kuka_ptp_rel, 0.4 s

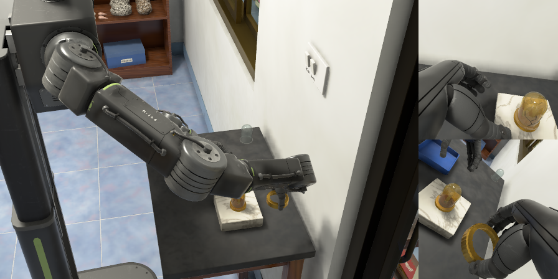R joints 60 48 -87 69 118 -50 -79, 525 -244 159, 0 0 -100, 17 99 0, 49, tips 12 9 104, 18 71 105, 3 70 105, -11 63 102, -23 65 92. L joints 0 9 -48 96 -30 -44 103, 424 -58 117, 27 -63 -73, -92 -40 0, 62, tips 13 -2 105, 18 -76 105, 3 -77 105, -10 -77 102, -24 -79 90. Torso joints 920. Base. Camera 127 -1109 1088, 19 76 -62, 97 -24 0

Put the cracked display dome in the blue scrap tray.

R: PTP_REL {A1 -0.11, A2 0.03, A3 0.21, A4 -0.10, A5 -0.12, A6 0.21, A7 0.36}
R: GRIP(34.1)
L: PTP_REL {A1 -0.23, A2 -0.86, A3 0.36, A4 -0.63, A5 -0.85, A6 -0.01, A7 0.59}
